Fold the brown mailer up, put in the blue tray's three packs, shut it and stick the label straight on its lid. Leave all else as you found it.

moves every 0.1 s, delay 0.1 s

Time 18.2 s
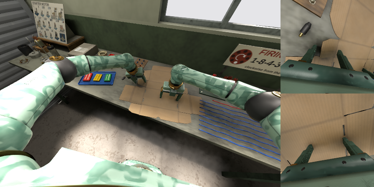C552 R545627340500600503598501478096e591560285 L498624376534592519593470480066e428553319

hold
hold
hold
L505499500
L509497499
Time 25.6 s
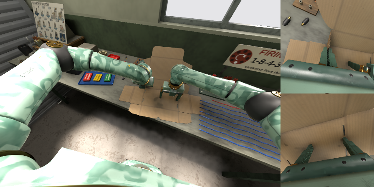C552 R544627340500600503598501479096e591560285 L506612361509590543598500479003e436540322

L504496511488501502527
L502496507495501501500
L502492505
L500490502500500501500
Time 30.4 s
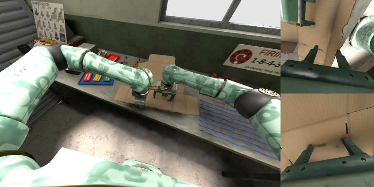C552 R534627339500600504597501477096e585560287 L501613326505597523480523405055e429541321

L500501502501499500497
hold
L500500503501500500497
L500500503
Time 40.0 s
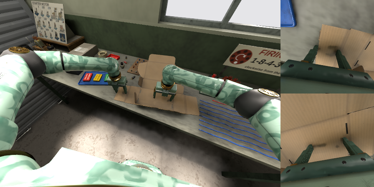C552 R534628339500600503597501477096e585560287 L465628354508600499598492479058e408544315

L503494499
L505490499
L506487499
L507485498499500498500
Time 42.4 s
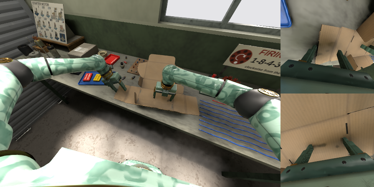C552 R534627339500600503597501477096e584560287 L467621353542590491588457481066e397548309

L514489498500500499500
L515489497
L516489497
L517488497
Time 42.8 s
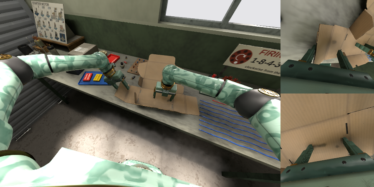C552 R534627339500600504597501477096e584560287 L472617352542590491588457481066e399546310

L517486497
L516483497
L516476497
L517470497499500499494
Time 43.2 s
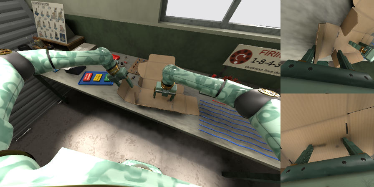C552 R534627339500600503597501478096e584560287 L479609350543590491588457481066e401542312

L520471496
L524476495500500500490
L529482494500501499500
L531488494499500498490e518490508
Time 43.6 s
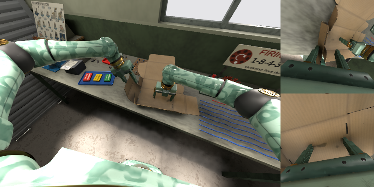C552 R534627339500600504597501477096e584560287 L491598348544589491587455481040e406537314

L533493494499500498500e520494508
L533498494499500498494e521500508
L531502494499500497500e519504507
L524503495500500498500
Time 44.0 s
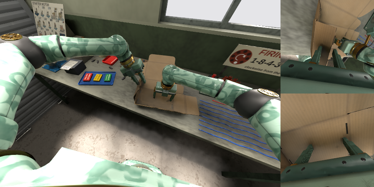C552 R534628339500600504597501477096e584560287 L503597345546588490586453482034e415536318

L500498501501500505500
L474492507503500511500
L459491510503500513500
L455496510502500512500
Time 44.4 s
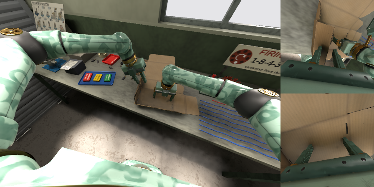C552 R534628339500600504597501477096e584560287 L496594347535593493591464480034e414531317

L455501511502500510500
L457502510502500509506
L478492506501500507500
R500507498 L503485500500501507524
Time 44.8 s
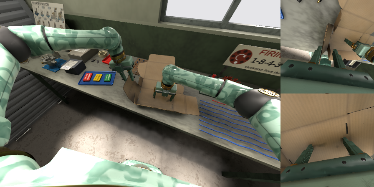C552 R534628339500600504597501478096e585560287 L481593350523597495595476480040e408528314

R501488498 L528498495499501512500
R502467499501499500495 L541517491499500516510e562489516
R510458507504498502500 L543528489500500515500
R520467514507498505488 L538533490501500511500
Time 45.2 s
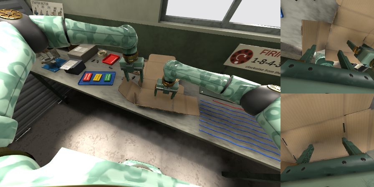C552 R536617339499600506598502479091e588554287 L495597347504600494598495479070e430524319

R531481523511496508500 L531539492
R540491529515495511490 L526544494
R544496532517495512500 L524545494500500500500
R544498531517495511496 L522544494
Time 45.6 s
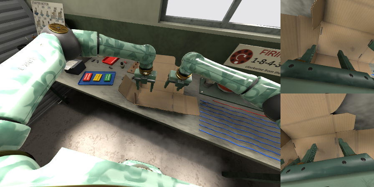C552 R554611353481594528597523489066e602557278 L508617344498600494598501479070e445535321

R543507522513496509500 L513536496
R539517512509497506500 L504528499
R524522505 L500520500
R508523501 L499513500
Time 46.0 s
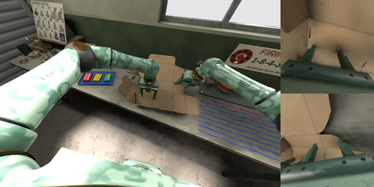C552 R567617358473589536595531495066e608563271 L510627343498600494598500479070e450543320

R500518499 L499507500
R500514500
R500508501
hold
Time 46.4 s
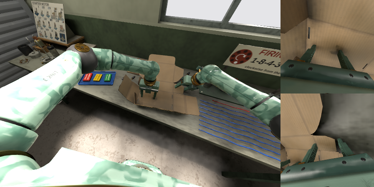C552 R567623358473589537595530495066e606566271 L511627344498600495598501479070e451544320

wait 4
R500500502
hold
hold
hold
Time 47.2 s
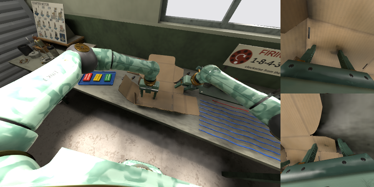C552 R567623359473589537595530495066e606566271 L511627344498600495598501479070e451544321

R497500503500500500497 L499509500
R494500505500499500496 L499511500
R494501505
R497501503500500500497
R497498501
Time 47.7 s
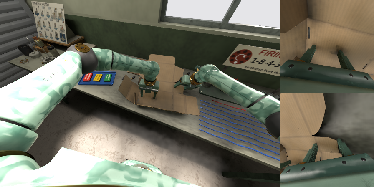C552 R566623360474589537595530495060e605566273 L511628344498600496598501479070e451544321

R495496499
R494492498
R492488496
R489485494
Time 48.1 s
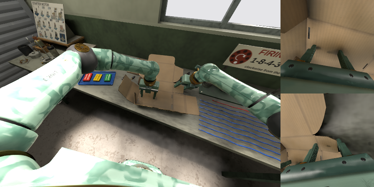C552 R565620359474589537595529495060e606565272 L510627344498600496598501480070e451544321

R486483494
R484483495
R483485496500500501497
R481488498500500501496
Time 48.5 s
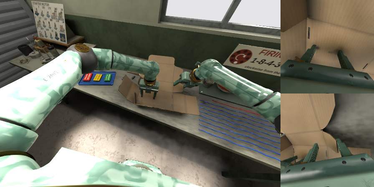C552 R559612356474589537595530495058e608562273 L511627344498600496598501479070e451544321

R479491501500499501500
R478495503500498502497
R479499505500498504500
R480503508499497506497
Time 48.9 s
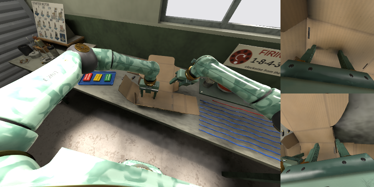C552 R551609356471588537595532497052e604562275 L511627344498600496598501480070e451544321

R481506510498496508500
R484509511496496510497
R488511511495496510500
R491513511495497509497
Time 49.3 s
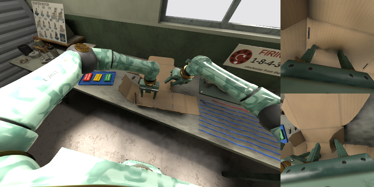C552 R543611360459586531590543500047e598565279 L511627344498600496598501480070e451544321

R494514510495498508500
R497512508496498506497
R500509505
R504501501498502495497
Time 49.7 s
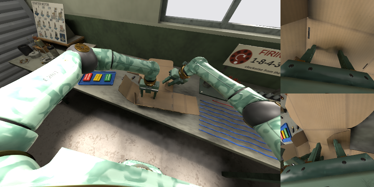C552 R541616363449583524585552500040e591567282 L511627344498600496598501480070e451544321

R508493497497505488500
R513486495496506483497
R517485493496506482500
R522486492496505485500
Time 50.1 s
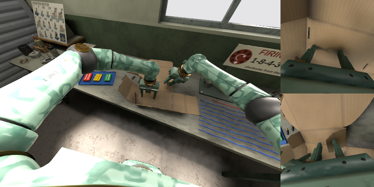C552 R545613361467591523593536493034e594560283 L511628344498600496598501480070e451544321

R525486491497503490497
R525481487499498494500
R523478481501492497497
R516485474503482499500
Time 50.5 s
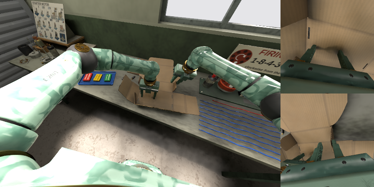C552 R555605356480595522597522491028e602554280 L511627344498600496598501480070e451544321

R508496469504473499497
R504502466505468498500
R503502465505467498497
R503502465505468498500
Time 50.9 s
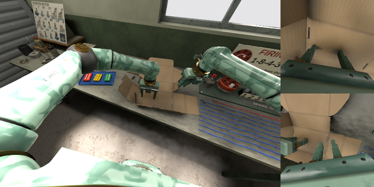C552 R559602342474594521593519530022e613556269 L511627344498600496598501480070e451544321

R503501465505468498497
R504501465505467498500
R504502464505467498497
R504502464506468498500
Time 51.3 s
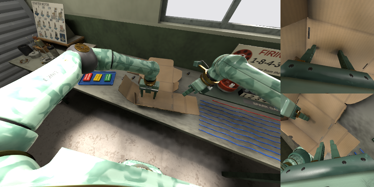C552 R561602326469594515570511571016e621558259 L511627344498600496598501480070e451544321

R503502464506468498497
R503504464505470498500
R502508463504474498497
R498517462502483499500
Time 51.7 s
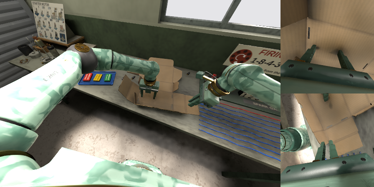C552 R562603310467594510533502595010e626559249 L511627344498600496598501480070e451544321

R495524463501491500497
R495517477500497500500
R498506493499499500497
R500501501499500500500
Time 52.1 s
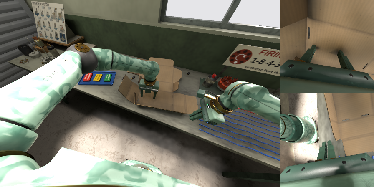C552 R560610298467594508521499598000e628561242 L511627344498600496598501480070e451544321

R500501502
hold
R499503501
R496514503
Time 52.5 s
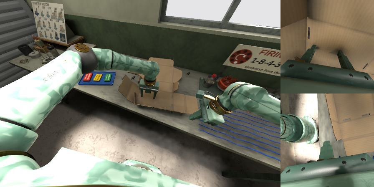C552 R560611298467594507521500598000e628561242 L511627344498600496598501480070e451544321

R492527505
R489533506
R491531507500499500500
R501516513500499499500
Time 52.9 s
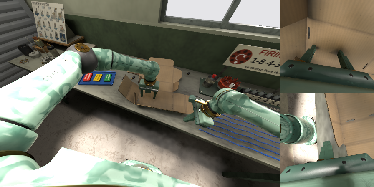C552 R556623300467594507520500598000e624568244 L511627344498600496598501480070e451544321

R510499521
R511488530500501499500
R507485536499501498500
R497487537499500498500
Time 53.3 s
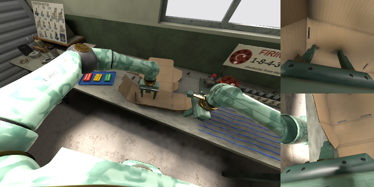C552 R560620311468595506521501598000e622567251 L511627344498600496598501480070e451544321

R487490535500500498500
R480493529500500498500
R478495521500500498500
R477498514500500498500
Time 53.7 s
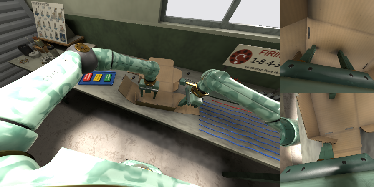C552 R553616323471596505520501598000e614566264 L511627344498600496598501480070e451544321

R477500510
R476501505
R477503501
R479505497
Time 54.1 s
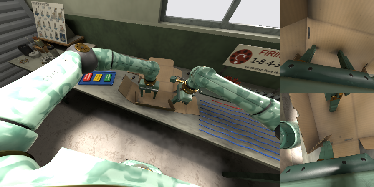C552 R543617325472596505520500598000e608567270 L511627344498600496598501480070e451544321

R482507495
R486507493
R491505494
R507499502
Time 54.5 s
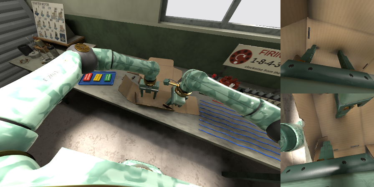C552 R537619322472596506520500598000e605569271 L511627344498600496598501480070e451544321

R525493510
R543491510
R553492506500500500517
R553492505500501500500
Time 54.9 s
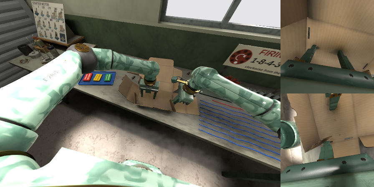C552 R552616325472596506520500598015e613565266 L511627344498600496598501480070e451544321

R547491506499504500511
R535495506497512500500
R524500505496520499506
R516504504494526498500
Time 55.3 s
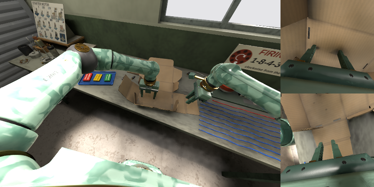C552 R568613327473596507536503593032e618562261 L511627344498600496598501479070e451544321

R512506503494529498507
R510507503494530498500
R510506503494530498507
R511506503493530498500
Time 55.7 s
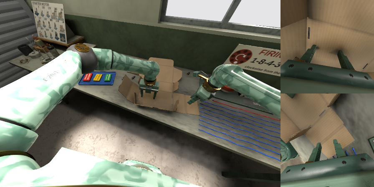C552 R573616328479597509572509568046e619560260 L511627344498600496598501480070e451544321

R511506504493530498506
R510506503494530498500
R510506503494530498507
R511506503494530498500
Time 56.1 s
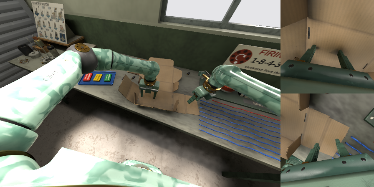C552 R577618328486599507595511529059e619559262 L511627344498600496598501480070e451544321

R510506503494530498507
R510507502493530498500
R509507502494528498500
R506513502496517499500
